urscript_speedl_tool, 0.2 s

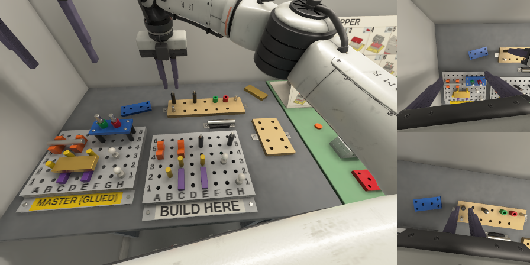R -99 302 464, -1 99 15, 100 0 7, 27. L -333 167 365, 0 100 0, 98 0 21, 128. Base. Head -12 51. Camera 1253, 0 78 63, 100 0 0

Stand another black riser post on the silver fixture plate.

speedl(in_tool([-0.001, 0.000, 0.022, 0.00, 0.00, 0.00]), a=5) # right
rq_move(202) # right
speedl(in_tool([0.000, 0.000, 0.000, 0.00, 0.00, 0.00]), a=5) # left
rq_move(0) # left
set_base([0.000, 0.000, 0.00])
set_head([0.00, 0.00])
